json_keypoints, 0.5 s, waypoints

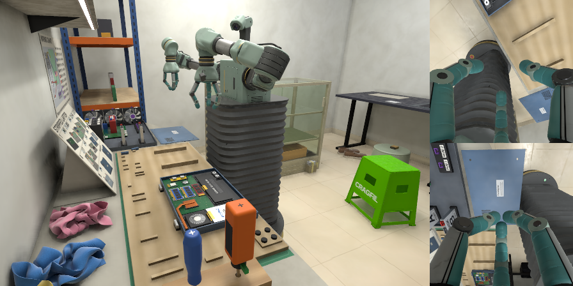R 351 -286 276, 0 0 -100, -87 49 0, 6, tips 0 -10 147, 9 6 147, -10 6 147. L 351 293 276, 0 0 -100, 100 -1 0, 59, tips 0 38 146, 32 -19 147, -32 -19 147. Base. Camera 710 1229 467, -37 -87 -33, -92 39 0
{"right": {"points": [351.2, -286.2, 396.2, 362.7, -292.8, 276.3, 340.2, -280.1, 276.2], "thumb": [0.0, -10.4, 146.7], "index": [9.5, 5.5, 147.0], "middle": [-9.7, 5.7, 146.7]}, "left": {"points": [350.7, 292.8, 395.9, 390.5, 292.4, 276.0, 311.5, 293.1, 275.8], "thumb": [0.0, 37.7, 146.2], "index": [32.4, -18.8, 146.6], "middle": [-32.5, -18.8, 146.5]}, "base": [0.0, 0.0, 0.000]}

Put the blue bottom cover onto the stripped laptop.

{"right": {"points": [365.6, -355.5, 306.2, 400.3, -360.8, 184.8, 330.7, -322.8, 189.2], "thumb": [0.0, -37.6, 146.8], "index": [32.8, 19.0, 146.9], "middle": [-32.6, 18.9, 146.6]}, "left": {"points": [360.1, 140.7, 316.5, 397.3, 136.3, 195.8, 319.8, 118.0, 198.8], "thumb": [0.0, 37.9, 146.3], "index": [33.4, -18.9, 146.5], "middle": [-32.8, -19.0, 146.6]}, "base": [0.0, -0.2, 0.000]}
